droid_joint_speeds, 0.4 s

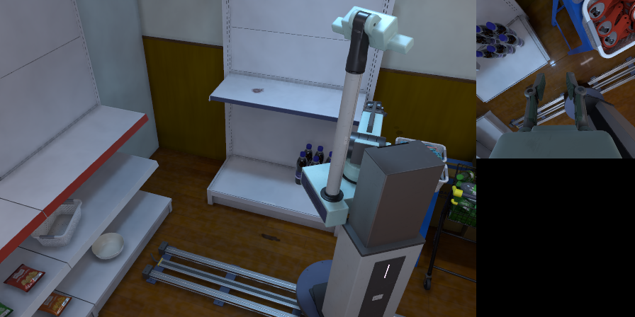R joints 35 80 45 10 -8 -67 31, 493 -342 377, 12 -23 -97, -90 -44 0, 39. Torso joints 658. Base. Camera -1085 801 1621, 77 -19 -60, -24 -97 -1

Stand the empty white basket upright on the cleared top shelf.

[0.00, 0.00, 0.001, 0.001, 0.00, 0.00, 0.00, 0.60, 0.000, 0.034, 0.054, 0.232]
